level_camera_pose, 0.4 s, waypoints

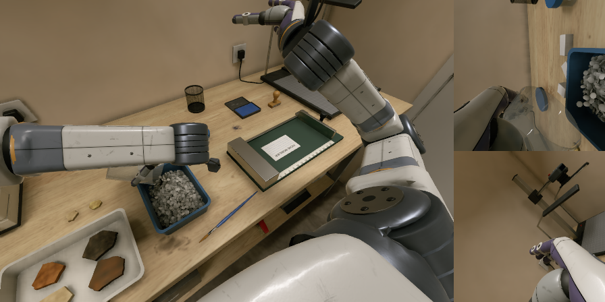R 64 94 496, -71 4 71, 70 -7 71, 96, tips 15 -12 123, 21 106 124, 4 106 125, -13 107 122, -28 104 102. L -227 372 309, -76 63 -17, 22 0 -98, 96, tips 15 16 122, 21 -107 124, 3 -97 126, -13 -97 122, -28 -93 107. Camera 516, 0 73 68, 100 0 0
R516523374429504571570493571096t500500500i500500500m500500500r500500500l500500500 L443593327424563483522500402096t500500500i500500500m500500500r500500500l500500500

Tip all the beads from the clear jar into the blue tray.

L444592328419557483521501402088t501457506i499524505m501516499r500505500
